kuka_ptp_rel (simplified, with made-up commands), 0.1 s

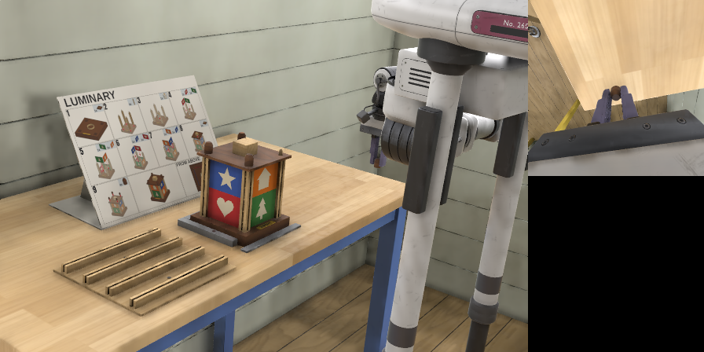R joints 94 87 -88 88 -93 91 -103, 607 -433 905, 1 0 -100, 99 12 1, 18. Torso joints 654. Base. Camera -470 1175 1509, 64 -69 -33, -71 -70 7

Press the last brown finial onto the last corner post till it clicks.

PTP_REL {A1 0.68, A2 0.53, A3 0.59, A4 3.85, A5 0.72, A6 0.51, A7 3.24}
GRIP(0.4)
